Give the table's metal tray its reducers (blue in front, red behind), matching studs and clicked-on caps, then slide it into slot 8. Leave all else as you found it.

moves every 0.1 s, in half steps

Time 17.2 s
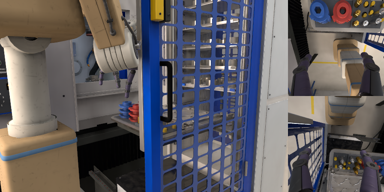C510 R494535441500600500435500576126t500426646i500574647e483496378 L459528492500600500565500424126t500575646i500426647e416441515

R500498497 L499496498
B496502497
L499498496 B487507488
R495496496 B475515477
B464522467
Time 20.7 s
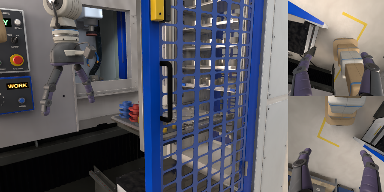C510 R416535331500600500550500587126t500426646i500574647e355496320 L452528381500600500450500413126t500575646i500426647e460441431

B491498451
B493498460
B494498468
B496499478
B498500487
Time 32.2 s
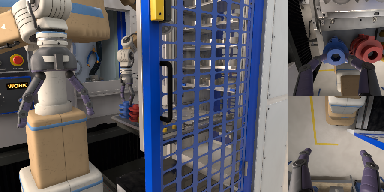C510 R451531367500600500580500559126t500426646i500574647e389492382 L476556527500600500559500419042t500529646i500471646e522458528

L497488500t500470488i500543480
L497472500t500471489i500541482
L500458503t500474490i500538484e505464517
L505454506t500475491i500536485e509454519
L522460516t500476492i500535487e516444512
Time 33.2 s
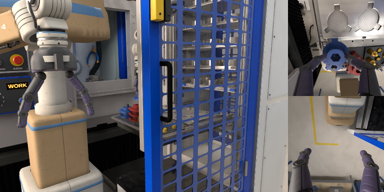C510 R451531367500600500580500559126t500426646i500574647e389492382 L496549538500600499558500419041t500528646i500471646e529437529

L589538552
L586548549
L567550540
L544550525
L519536513501502499500
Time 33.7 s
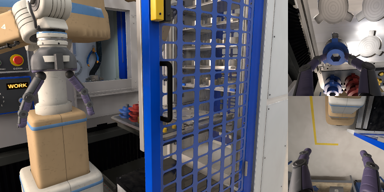C510 R451531367500600500580500559126t500426646i500574647e389492382 L514562547500600499558499418041t500529646i500471646e529441529

L505516503
hold
hold
hold
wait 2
L497496503
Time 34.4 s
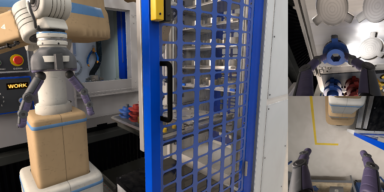C510 R451531367500600500580500559126t500426646i500574647e389492382 L514563548500600500557500418041t500529646i500471646e528443528

hold
hold
hold
L497504500
L497510500
L496512501500498500500
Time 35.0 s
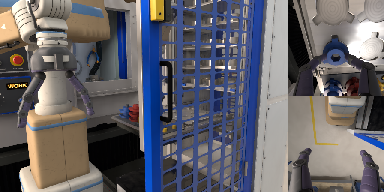C510 R451531367500600500580500559126t500426646i500574647e389492382 L514564548500600500557500418041t500529646i500471646e528444528

L496510501
L497510500
L499508499
hold
L499506499
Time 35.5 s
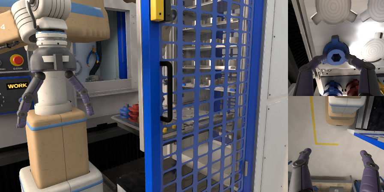C510 R451531367500600500580500559126t500426646i500574647e389492382 L514567548500600500558501419041t500530646i500472645e527446528

Lt500475491i500532488
hold
L499502499
L499496501492500497500t500474490i500533488
L497488503486500493500
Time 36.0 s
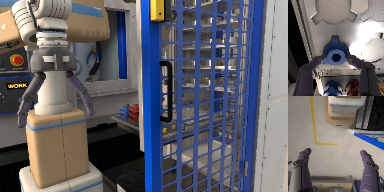C510 R451531367500600500580500559126t500426646i500574647e389492382 L514567548500600499558500419041t500530646i500472645e527446528

L497490503488502495500
L497498500
L496506498t500475491i500536486
L497508500
L497506500
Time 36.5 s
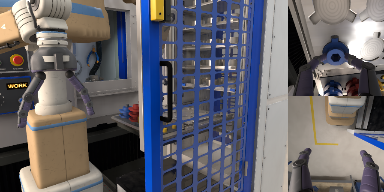C510 R451531367500600500580500559126t500426646i500574647e389492382 L514567548502600494557494418041t500528645i500471646e525449529

hold
L497500500
hold
Lt500481494i500528491
Lt500493498i500510498
Lt500501500i500499500
Lt500503500i500497500
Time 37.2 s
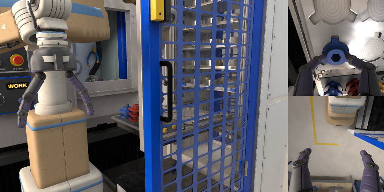C510 R451531367500600500580500559126t500426646i500574647e389492382 L514568548502600494557494418044t500530646i500470646e525449529

Lt500504500i500495500
Lt500506500i500492501
Li500491501
Li500491501
Li500492501
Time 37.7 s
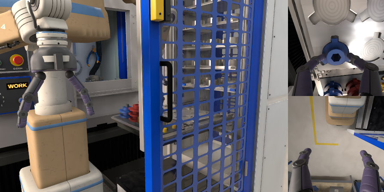C510 R451531367500600500580500559126t500426646i500574647e389492382 L514568548502600494557494418055t500537646i500466646e525449529

Li500492501
L496496501
L493482498500496500500i500493502
L488464495500492500500i500497501
L470454484500482500500i500504500
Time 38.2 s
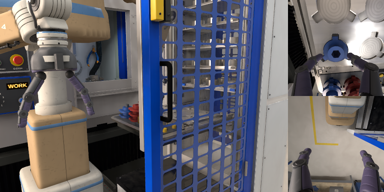C510 R451531367500600500580500559126t500426646i500574647e389492382 L513563548502600494560494421064t500538646i500457647e526446529

L451454474501472501500
L437462465501466501500i500505499
L434472462501466501500
L430480463501466501500
L429482462503464503500
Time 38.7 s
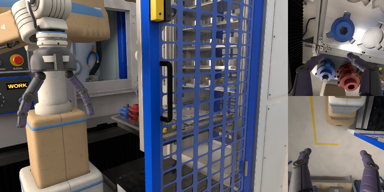C510 R451531367500600500580500559126t500426646i500574647e389492382 L497556539502600497581497442058t500538646i500463646e527442530

L427488463503464503500
L429490462501466501500
L427494460501466501500
L430498463501466501500e480546502
L442506468501472501500
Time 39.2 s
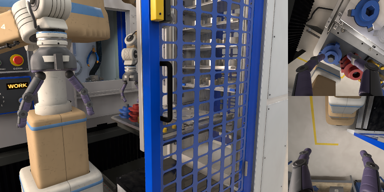C510 R451531367500600500580500559126t500426646i500574647e389492382 L480555529500600499595499469058t500538646i500463646e523450531

L456512475501478501500
L472510487
L489502496500496500500
hold
L497498500
L497500500
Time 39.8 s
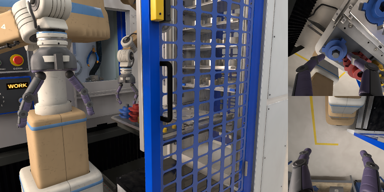C510 R451531367500600500580500559126t500426646i500574647e389492382 L475557527500600500597500476058t500538646i500463646e520455531

L497512500
L497524500
L497528500
L500524500
hold
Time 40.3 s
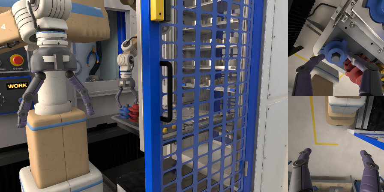C510 R451531367500600500580500559126t500426646i500574647e389492382 L475562527500600500597500476058t500538646i500463646e519458530

L497504500
hold
Lt500495500i500505500
hold
Lt500495500i500505500
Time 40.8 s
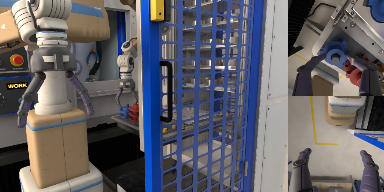C510 R451531367500600500580500559126t500426646i500574647e389492382 L475563527500600500597500476051t500534646i500466646e519459530

Lt500495500i500505500
Lt500495500i500504500
Lt500495499i500508499
Lt500482494i500527491
Lt500470488i500544480
L497494500t500467486i500547476
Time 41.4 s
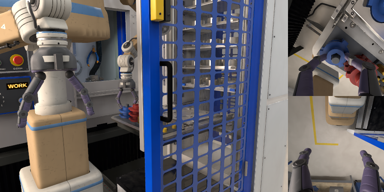C510 R451531367500600500580500559126t500426646i500574647e389492382 L476563527500600500597500476042t500529645i500471646e519459530

L497478500i500546477
L497462500t500469488i500543479
L499450501t500471489i500541481
L499446501t500472489i500540482
L499450501t500473490i500539483
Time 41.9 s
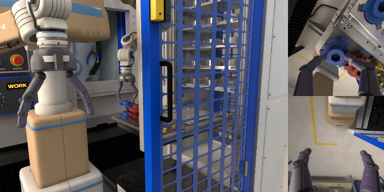C510 R451531367500600500580500559126t500426646i500574647e389492382 L476555527500600500597500476041t500528645i500471646e521453531

L500462500t500474491i500538484
L506468500
L514474498
L534478499
L552482499
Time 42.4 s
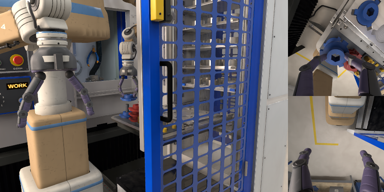C510 R451531367500600500580500559126t500426646i500574647e389492382 L480547527500600500597500476041t500529645i500471646e524446531

L578490498
L600500495t500475491i500537485
L612510497
L611516498
L609524500
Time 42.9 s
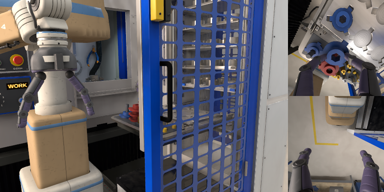C510 R451531367500600500580500559126t500426646i500574647e389492382 L504548525500600500597500476041t500529645i500471646e531428527

L606532499
L602542498
L592546496
L567548497
L541544498
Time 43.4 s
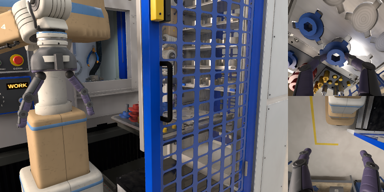C510 R451531367500600500580500559126t500426646i500574647e389492382 L528558525499600500597500476041t500529645i500471646e532433526

L516526500
hold
hold
hold
L496504501500504500500
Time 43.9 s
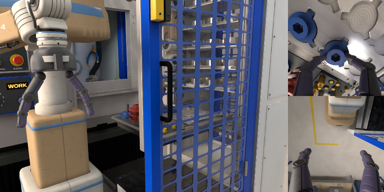C510 R451531367500600500580500559126t500426646i500574647e389492382 L531563525500600500597500476041t500529645i500471646e532436525

L496512501
L496514501
L499510501
L497508500
L497508500
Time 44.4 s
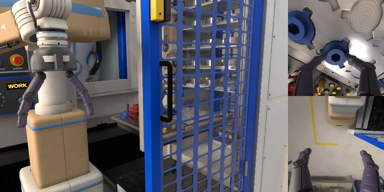C510 R451531367500600500580500559126t500426646i500574647e389492382 L531567525499600500597501474041t500529645i500471646e531440525

hold
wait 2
L497498500t500487497i500520495
Lt500499500i500501500
Lt500502500i500498500
Lt500504500i500496500
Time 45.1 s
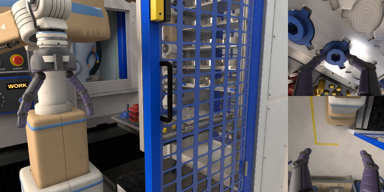C510 R451531367500600500580500559126t500426646i500574647e389492382 L531568525500600500597500475046t500531646i500468646e531441525

Lt500506500i500494500
Lt500506500i500494500
Li500497500
hold
L496486501
L496468501
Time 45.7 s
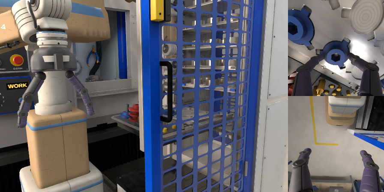C510 R451531367500600500580500559126t500426646i500574647e389492382 L531567525500600500597500475057t500537646i500463646e531440525

L496452501
L492446499
L482442500500498500500
L473440503
L454440503500496500500
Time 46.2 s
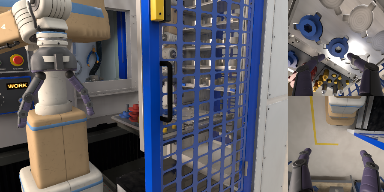C510 R451531367500600500580500559126t500426646i500574647e389492382 L528554525500600500597500475058t500537646i500463646e532428526

L430436503
L406440503499496501500
L392456502497496500500
L385476503497494500500
L384494504
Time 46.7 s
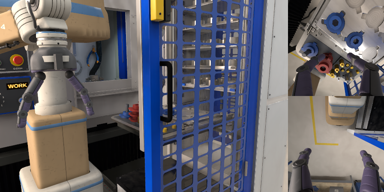C510 R451531367500600500580500559126t500426646i500574647e389492382 L506542526500600500598500479058t500538646i500463646e531422527

L384512504500496500500
L386530504500494500500
L399550504
L415570503500496500500e454624503
L436578500501496499500
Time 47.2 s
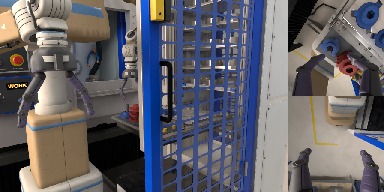C510 R451531367500600500580500559126t500426646i500574647e389492382 L480552527499600500599501483058t500538646i500463646e524450530

L466568498500496497500
L486546499
L494522500
hold
hold
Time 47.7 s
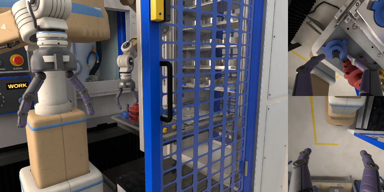C510 R451531367500600500580500559126t500426646i500574647e389492382 L475563527500600500599500485058t500538646i500463646e519460529

L499512499
L499524499
L499530499
L497524500
L497514500
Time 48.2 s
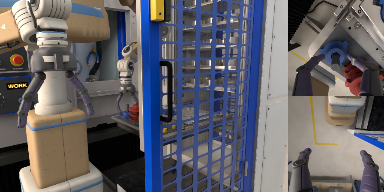C510 R451531367500600500580500559126t500426646i500574647e389492382 L475569526500600500599500485058t500538646i500463646e518463528

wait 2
Lt500495500i500505500
hold
Lt500495500i500505500
Lt500496500i500505500
Lt500496500i500505500
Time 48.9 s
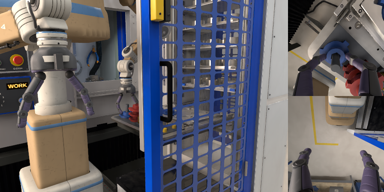C510 R451531367500600500580500559126t500426646i500574647e389492382 L475569526500600500599500485048t500532646i500468646e518464528

Lt500495499i500509498
Lt500481495i500528491
Lt500469488i500544479
L497494500t500466485i500547475
L497478500t500467486i500546477
L496460501t500470488i500543480
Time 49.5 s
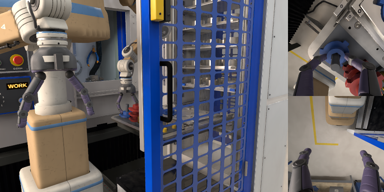C510 R451531367500600500580500559126t500426646i500574647e389492382 L476569526500600500599500485041t500529645i500471646e519463528

L496446501t500472489i500541481
L497442500t500473490i500540483
L499440501i500539483
L499442501t500474491
L500450500i500538484
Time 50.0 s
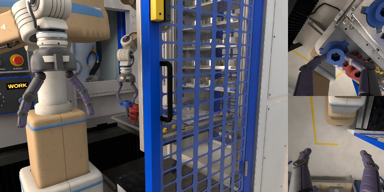C510 R451531367500600500580500559126t500426646i500574647e389492382 L476554527500600500599500485041t500529645i500471646e521454531

L503460497
L512468495
L525472492
L552478481
L581484471t500475491i500537485
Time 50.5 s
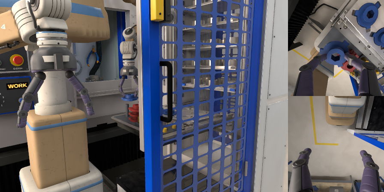C510 R451531367500600500580500559126t500426646i500574647e389492382 L482546524500600500599500485041t500529645i500471646e526445530

L601492464499500501500
L609498463
L613504464
L610510467
L610516467
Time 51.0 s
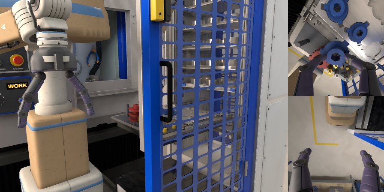C510 R451531367500600500580500559126t500426646i500574647e389492382 L509547515500600499599500484041t500529645i500471646e531426527

L608518466
L609524463501502499500
L606528463
L603534465
L596540466
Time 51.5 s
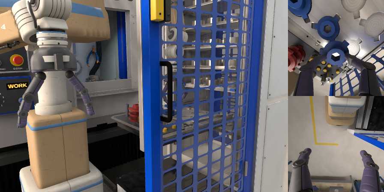C510 R451531367500600500580500559126t500426646i500574647e389492382 L537555506500600499599500484041t500529645i500471646e533431524

L572544473
L542540484
L519524494
hold
hold
